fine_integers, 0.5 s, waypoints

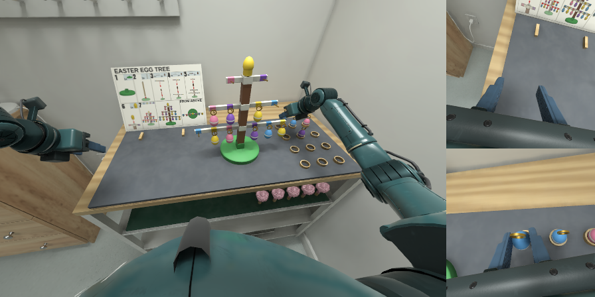R 680 -390 959, 67 13 -73, 19 -98 0, 29. L 479 339 1026, 57 0 -82, -1 -100 0, 56. Base. Camera 110 -12 1340, 71 -10 -70, -14 -99 0
67966,-39047,95868,-28437,-2716,-11240,2893,47865,33879,102605,29996,-113,9302,5598,0,0,0

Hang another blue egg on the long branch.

56040,-38026,106303,-28421,-2724,-11193,2,47851,33871,102617,29998,-112,9304,5598,-4,-3,0
